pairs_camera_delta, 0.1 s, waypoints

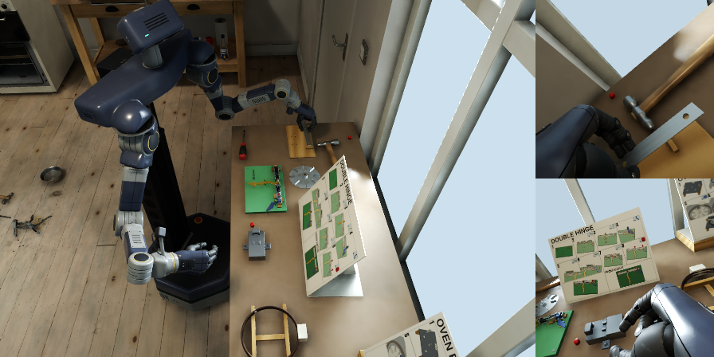R -189 217 1209, 24 -19 95, 96 22 -20, 9, tips 15 30 124, 15 64 125, 6 43 74, -10 41 66, -21 40 59. L 176 -231 1762, 0 68 73, -100 1 -1, 15, tips 16 -31 124, 24 -62 125, 6 -61 125, -10 -41 57, -22 -41 52. Base. Camera 2077, 0 -68 -74

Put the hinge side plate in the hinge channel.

R: position x=+0 y=+0 z=+0 grip=-1 thumb thumb_x=+0 thumb_y=+0 thumb_z=+0 index index_x=+0 index_y=+0 index_z=+0 middle middle_x=+0 middle_y=+0 middle_z=+0 ring ring_x=+0 ring_y=+0 ring_z=+0 little little_x=-1 little_y=+0 little_z=+0 | L: position x=-26 y=+35 z=-53 rotation rx=+0.4 ry=-0.3 rz=+0.1 grip=-14 thumb thumb_x=+1 thumb_y=-15 thumb_z=-5 index index_x=-1 index_y=+6 index_z=-2 middle middle_x=+0 middle_y=+8 middle_z=-3 ring ring_x=+0 ring_y=-2 ring_z=-1 little little_x=+0 little_y=+0 little_z=+0 | base forward=+0 left=+0 turn_left=-0.1
